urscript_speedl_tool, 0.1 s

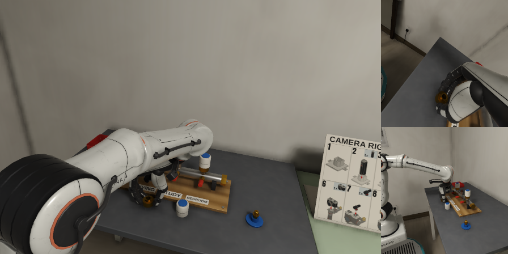R -95 570 600, 2 100 1, -94 1 34, 27, tips 21 42 176, 35 91 178, 9 89 178, -15 62 79, -31 59 72. Base. Camera 595, 3 44 90, 100 -8 0

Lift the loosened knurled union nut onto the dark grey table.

speedl(in_tool([0.001, 0.000, 0.022, 0.00, 0.00, 0.00]), a=5)
rq_move(233)
set_thumb([0.000, 0.000, 0.000])
set_index([0.000, 0.000, 0.000])
set_middle([0.000, 0.000, 0.000])
set_ring([0.000, 0.000, 0.000])
set_little([0.000, 0.000, 0.000])
set_base([0.000, 0.000, 0.00])
